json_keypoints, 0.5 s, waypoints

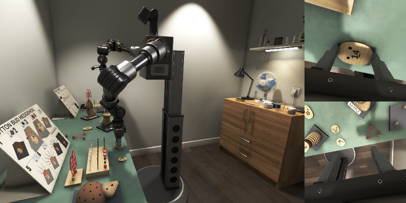R 440 -279 322, 1 0 -100, 14 -99 0, 66. L 315 283 15, 0 0 -100, 15 -99 0, 70. Base. Camera 297 1176 480, -20 -96 -22, -98 20 2
{"right": {"points": [438.3, -278.9, 442.4, 433.9, -236.5, 322.3, 446.0, -321.6, 322.5]}, "left": {"points": [315.1, 282.8, 135.5, 321.6, 238.4, 15.4, 308.5, 327.4, 15.5]}, "base": [0.0, 0.0, 0.000]}

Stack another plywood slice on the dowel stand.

{"right": {"points": [437.8, -279.2, 441.8, 433.5, -236.8, 321.7, 445.6, -321.9, 322.0]}, "left": {"points": [334.6, 225.3, 194.7, 319.8, 188.5, 74.6, 349.3, 262.7, 74.7]}}
